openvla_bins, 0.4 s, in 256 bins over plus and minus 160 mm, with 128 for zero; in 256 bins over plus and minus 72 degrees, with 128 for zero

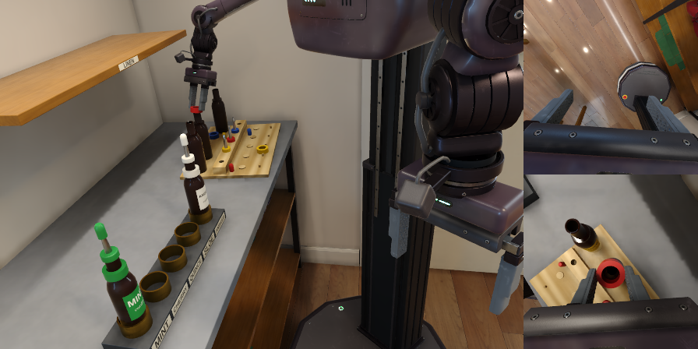R -218 -230 1337, -15 97 21, -75 -25 62, 40. L 208 109 453, 11 86 49, -61 -33 72, 110. Base. Camera 637, -11 -86 -49

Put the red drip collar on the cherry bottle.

128 137 132 144 133 115 71 128 128 128 128 128 128 255 128 128 128
